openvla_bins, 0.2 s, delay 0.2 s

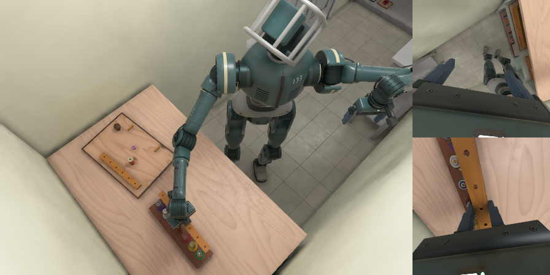R -97 348 1257, 1 45 89, 75 -60 29, 30. L 575 -65 1108, 1 45 89, -100 4 0, 110. Base. Camera 1421, -1 -45 -89

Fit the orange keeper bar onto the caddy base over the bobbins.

120 136 127 128 128 128 56 128 128 128 128 128 128 255 128 128 128
